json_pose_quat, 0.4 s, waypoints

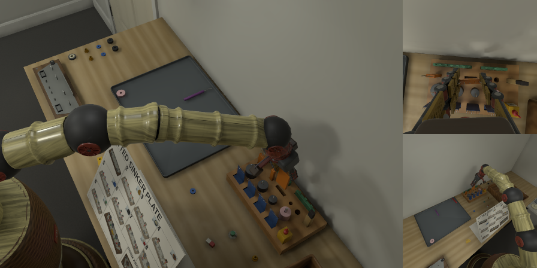R 935 -59 162, 32 13 -94, 41 -91 1, 41. Base. Camera 565 -600 1196, 12 57 -81, 98 -22 -1
{"arm": {"position": [0.935, -0.059, 0.162], "rotation": [0.031, -0.963, -0.206, -0.173], "gripper": 0.041}, "base": [0.000, 0.000, 0.000]}

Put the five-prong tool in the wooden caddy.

{"arm": {"position": [0.937, -0.062, 0.135], "rotation": [0.023, -0.971, -0.148, -0.187], "gripper": 0.030}}
